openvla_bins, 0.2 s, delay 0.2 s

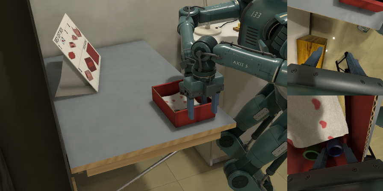R 209 58 1272, 17 96 21, 94 -22 27, 44. L 182 51 1024, 6 87 49, 94 -22 27, 69. Base. Camera 1488, -7 -87 -49

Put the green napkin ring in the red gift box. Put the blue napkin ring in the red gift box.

128 128 128 128 128 128 136 128 128 128 128 128 128 160 128 128 128
